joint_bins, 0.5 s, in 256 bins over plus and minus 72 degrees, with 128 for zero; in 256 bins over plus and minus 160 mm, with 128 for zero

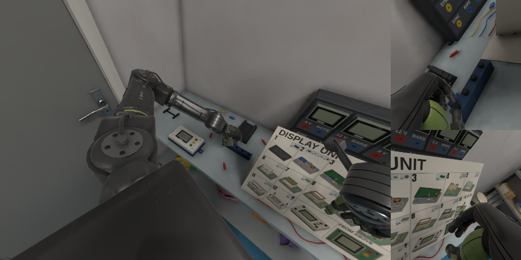R joints 109 23 -107 124 75 -100 139, 404 -101 202, 0 0 -100, 76 -65 0, 19, tips 15 30 124, 24 64 125, 6 64 125, -10 41 66, -22 39 59. L joints 79 68 -111 113 35 -35 59, 459 276 26, 3 -2 -100, -96 28 -4, 1, tips 18 -34 106, 18 -58 107, 6 -43 68, -9 -40 60, -21 -40 55. Torso joints 431. Base. Head 53 49. Camera 69 65 597, 39 53 -75, 80 -60 0

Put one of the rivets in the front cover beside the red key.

128 128 128 128 128 128 128 49 128 128 128 128 128 128 128 128 128 128 128 128 128 128 128 137 132 129 134 141 122 118 0 129 129 128 128 128 128 128 128 127 127 126 127 128 128 127 128 128 128 128 128 128
